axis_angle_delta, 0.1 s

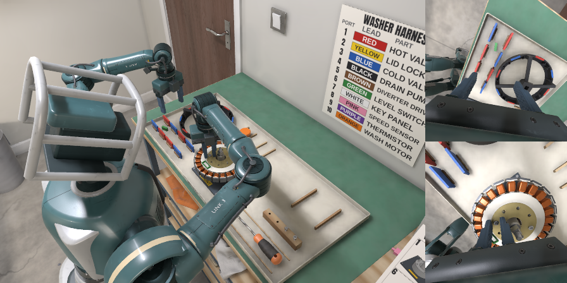R 400 146 98, -1 1 -100, 92 -39 -1, 18. L 404 409 154, -1 -1 -100, 97 25 -1, 80. Base. Camera 19 -561 878, 36 65 -67, 83 -55 -7

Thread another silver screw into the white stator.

right position: 0.0 0.0 0.0; rotation: 0.02 0.19 0.98 1.0
left position: 0.0 0.0 0.0
base: 0.0 0.0 0.0
